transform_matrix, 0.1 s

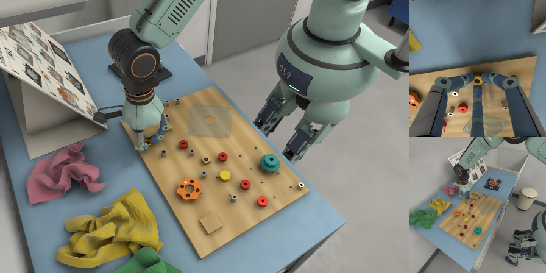R 590 32 26, 0 0 -100, -64 -77 0, 16, tips 0 -16 146, 13 8 146, -14 8 146. Base. Camera 740 479 606, -38 -52 -77, -85 53 6
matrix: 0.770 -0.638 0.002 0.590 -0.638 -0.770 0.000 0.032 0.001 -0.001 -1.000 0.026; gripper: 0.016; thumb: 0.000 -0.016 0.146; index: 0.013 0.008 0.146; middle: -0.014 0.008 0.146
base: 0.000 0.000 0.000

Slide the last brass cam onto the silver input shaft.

matrix: 0.847 -0.532 0.002 0.585 -0.532 -0.847 0.000 0.019 0.001 -0.001 -1.000 0.047; gripper: 0.001; thumb: 0.000 -0.009 0.143; index: 0.005 0.003 0.141; middle: -0.006 0.004 0.141
